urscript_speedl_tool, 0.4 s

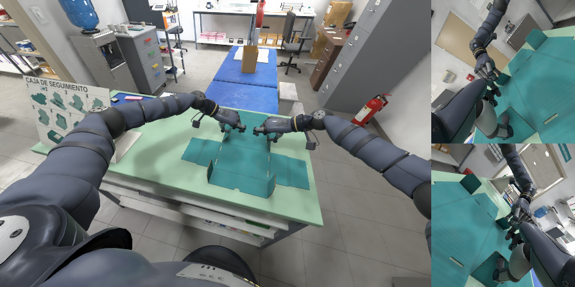R 207 474 451, -24 93 27, -93 -30 19, 28, tips 16 17 106, 16 78 108, 6 44 75, -10 40 66, -21 39 60. L 86 476 487, 35 93 11, -90 30 32, 28, tips 16 -18 106, 16 -77 108, 6 -44 75, -10 -40 66, -21 -39 59. Base. Head 16 49. Camera 533, 0 75 66, 100 0 0

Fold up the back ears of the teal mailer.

speedl(in_tool([0.017, -0.007, 0.084, -0.03, -0.02, 0.01]), a=5) # right
rq_move(176) # right
set_thumb([0.002, -0.005, 0.001]) # right
set_index([0.000, 0.000, 0.000]) # right
set_middle([0.000, 0.000, 0.000]) # right
set_ring([0.000, 0.000, 0.000]) # right
set_little([0.000, 0.000, 0.000]) # right
speedl(in_tool([0.017, 0.010, 0.082, 0.00, 0.00, 0.00]), a=5) # left
rq_move(176) # left
set_thumb([0.000, 0.004, 0.001]) # left
set_index([0.000, 0.000, 0.000]) # left
set_middle([0.000, 0.000, 0.000]) # left
set_ring([0.000, 0.000, 0.000]) # left
set_little([0.000, 0.000, 0.000]) # left
set_base([0.000, 0.000, 0.000])
set_head([0.00, 0.00])
